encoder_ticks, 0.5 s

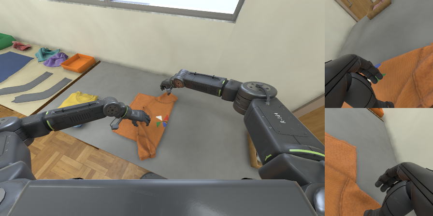R joints 76 22 -96 71 68 -36 19, 633 -20 878, 5 4 -100, 77 63 6, 43, tips 12 12 105, 18 67 105, 3 67 105, -11 68 102, -24 70 92. L joints 59 57 -85 116 85 -43 -32, 398 114 860, 1 -4 -100, -13 99 -4, 43, tips 13 -12 105, 18 -67 106, 4 -67 106, -11 -67 102, -23 -69 92. Torso joints 742. Base. Head 0 54. Camera 127 1 1402, 58 0 -82, 0 -100 0
2914,2298,957,2859,2820,1636,2269,43,12,12,105,18,67,105,3,67,105,-11,68,102,-24,70,92,2714,2698,1081,3373,3011,1558,1685,43,13,-12,105,18,-67,106,4,-67,106,-11,-67,102,-23,-69,92,742,0,0,2048,2048,2668

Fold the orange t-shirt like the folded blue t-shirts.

2877,2173,954,2721,2895,1643,2139,43,12,12,105,18,67,105,3,67,105,-11,68,102,-24,69,92,2681,2697,1075,3322,3062,1573,1569,43,13,-12,105,18,-67,106,4,-67,106,-11,-67,102,-23,-69,92,741,0,0,2048,2049,2668
